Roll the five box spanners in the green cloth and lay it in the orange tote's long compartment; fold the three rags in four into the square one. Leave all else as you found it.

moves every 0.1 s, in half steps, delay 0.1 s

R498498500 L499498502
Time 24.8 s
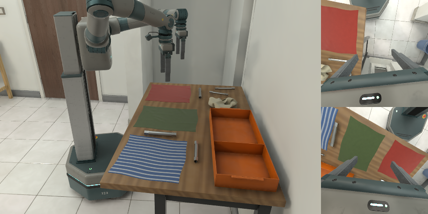C527 R503610552500600500483500599128e439516502 L530614666500600500484500599128e492559741

B500497499
B499491496
L498498499 B499481492
R497500497 B498471487
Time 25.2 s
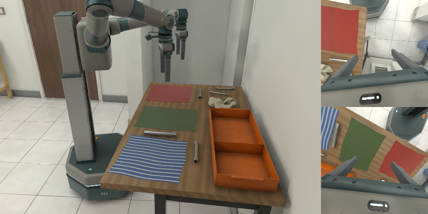C527 R502610548500600500484500599128e438516498 L530615662500600500485500599128e493559736

B497462484
B496454480
B496447477
B495441474
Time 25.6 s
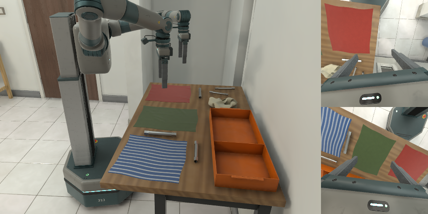C527 R498610524500600500490500599128e431516477 L532614635500600500490500600128e499559712

B494436472
B494432471
B494430470
B494430469
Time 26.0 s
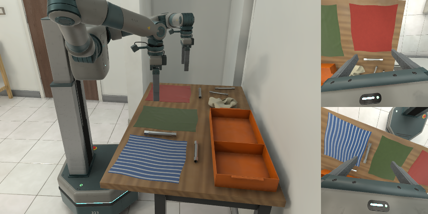C527 R490610487500600500498500600128e419516447 L533614595500600500498500600128e506558675

B494431469
L497498505 B494434471
R497496505 B495437473
B495442475
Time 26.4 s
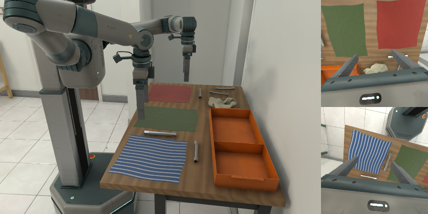C527 R478610451500600500506500600128e404516417 L530614555500600500507500600128e510559637

B496448477
B496456480
B497465484
B498474489
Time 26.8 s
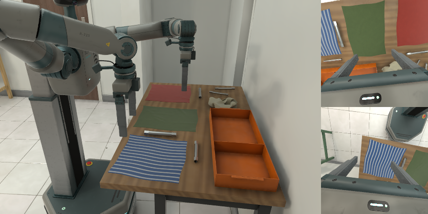C527 R468610427500600501512499599128e392516398 L526614528500600501513499599128e511559611

B499483493
hold
hold
hold
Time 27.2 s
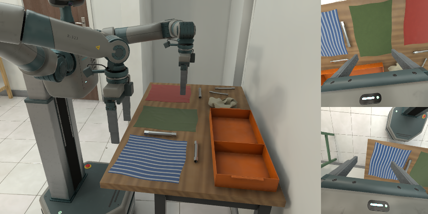C527 R465610422500600500513500599128e390516393 L525615522500600500514500599128e511559606

hold
hold
hold
hold
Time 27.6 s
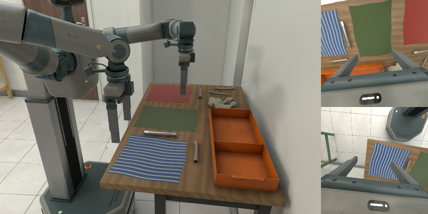C527 R465610422500600500513500599128e390516393 L525614522500600500514500599128e511559605

hold
hold
L504502518500492500460
L512506532500482500460
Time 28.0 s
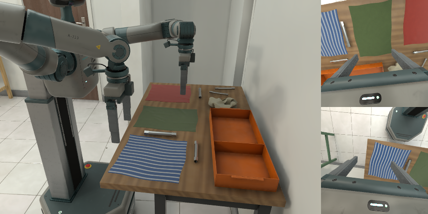C527 R466610422500600500513500599128e390516393 L525614523500600500513500599120e511559606

L521510555500468500460
L527514572500458500460
L532514583500454500460
L533516587500452500500
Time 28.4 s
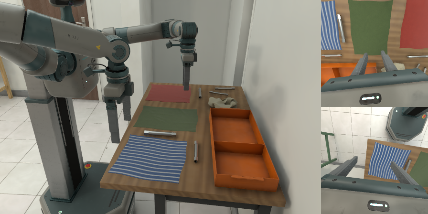C527 R466610422500600500513500599128e390516393 L529617532500600500494500600040e510560614

L535516586500450500500
L535516586500450500500
L535516586500450500500
L535516588500450500500
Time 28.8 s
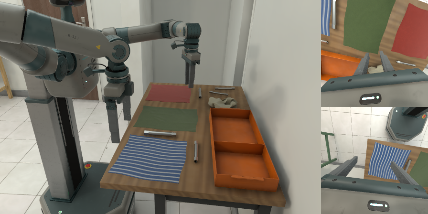C527 R466610422500600500513500599128e390516393 L535619545500600500467500595040e509562625

L535516586500450498500
L535516586500450498500
L535518586500450500500
L535518586500450500500
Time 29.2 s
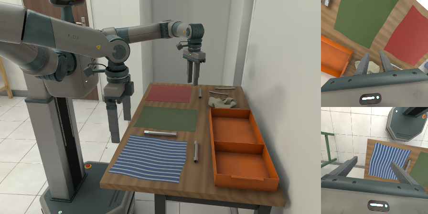C527 R466610422500600500513500599128e390516393 L541622558500600500443500582040e506564636

L535518586500450500500
L535516586502452500500
L535516586502452500500e481506548
L535516588502450500500e480506546
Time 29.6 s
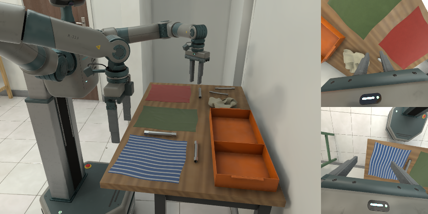C527 R466610422500600500513500599128e390516393 L546625571500600500423500564040e503566644

L533516587500450500500e478502546
L533518587500450498500e481508542
L535520586500450498500
L535528586500452498500
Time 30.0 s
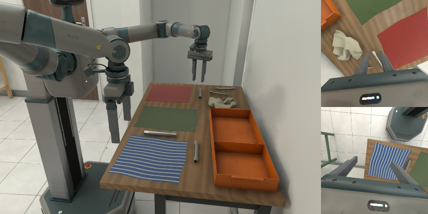C527 R466610422500600500513500599128e390516393 L552628584500600500409500541040e500567651

L535548586500454500500
L530568581500458500500
L524572566500468500500
L516564548500478498500
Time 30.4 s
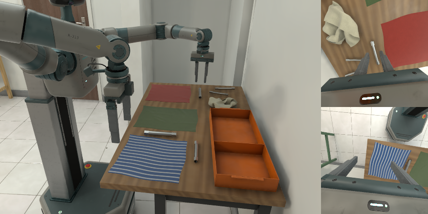C527 R466610422500600500513500599128e390516393 L557637597499600500402500519040e497571657

L508542527501488498500
L503522512
hold
hold
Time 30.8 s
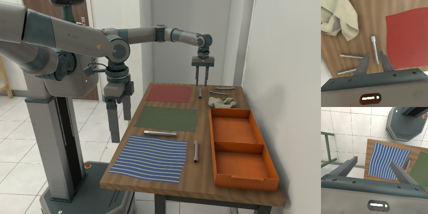C527 R466610422500600500513500599128e390516393 L559643600500600500401500514040e496574658

L499498502500500500500
hold
hold
L498498500
R495500497500502500500
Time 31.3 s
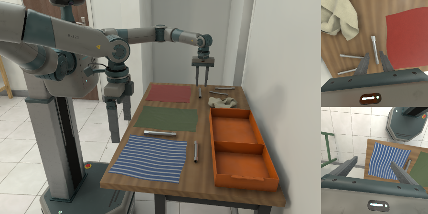C527 R466610422500600500513500599128e390516393 L559643600500600500401500514040e496574658

R495502495502504500500
R492504492503506497500
R489504488503508497500
R487508487505510497500
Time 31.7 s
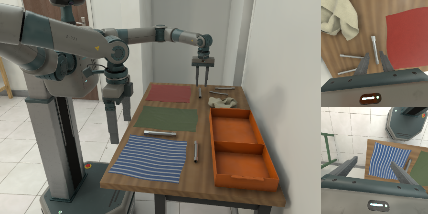C527 R465611421501600502516498599128e388518392 L559643600500600500401500514040e496574658

R486510483505514497500e475534483
R486514483507516496500e473542480
R483518481510516498500e470548476
R482524484510518498500e470552476
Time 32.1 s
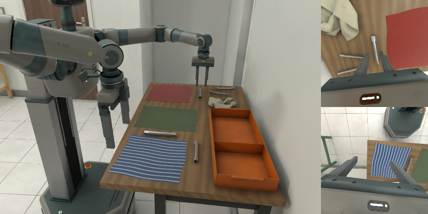C527 R463613418503600505523494597128e382524389 L559643600500600500401500514040e496574658

R482528486512518497500e469558474
R483534490512520497500e469566473
R486536493514518497500e471574472
R487542499516518498500e475582471
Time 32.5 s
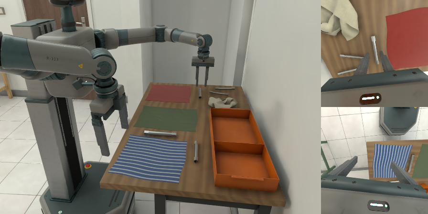C527 R461618416506599512533487594128e377534385 L559643600500600500401500514040e496574658

R491546504518518498500e481590472
R495552512518518500500e487594472
R501554520518516500500e493600473
R505556532519514502500e506610474
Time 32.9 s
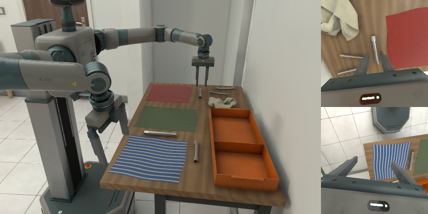C527 R460626417508597521542478588128e373547380 L559642600500600500401500514040e496574658

R512558542519510502500e517618475
R520558551519508502500e528616479
R525556560519506502500e541618482
R531554569519502502500e553614487
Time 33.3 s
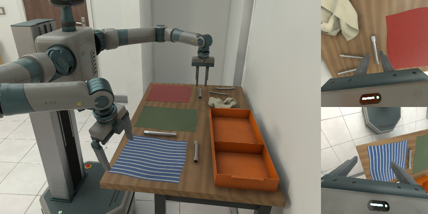C527 R463635424508595531546469583128e376564377 L559643600500600500401500514040e496574658

R537550578517500502500e564614491
R541546585515496505500e577606496
R544540590514494505500e589592501
R546534596509492504500e598582507
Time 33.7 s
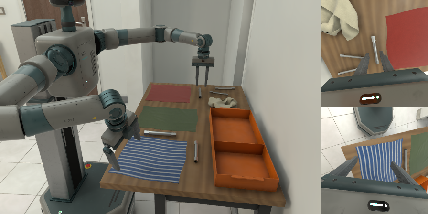C527 R469643436506592540546462580128e386580376 L559642600500600500401500514040e496574658

R548526599507488502500e610566513
R547522602503486503500e615560518
R546516600501484504500e622542522
R546510598499484502500e624532528
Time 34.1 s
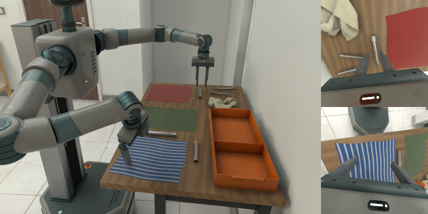C527 R477647452501591542542461582128e403590378 L559642600500600500401500514040e496574658

R543506595494484501500e622518530
R540502589492484500500e621506535
R536500584488482501500e622496539
R535496576485482499500e619484542
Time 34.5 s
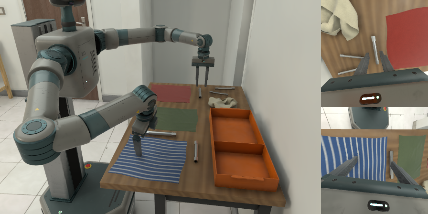C527 R483648466496592539535465587128e422592383 L559643600500600500401500514040e496574658

R533492570483484498500e616474546
R529492563481484498500e608468546
R528490555481486496500e600460548
R526490547479486497500e594454548
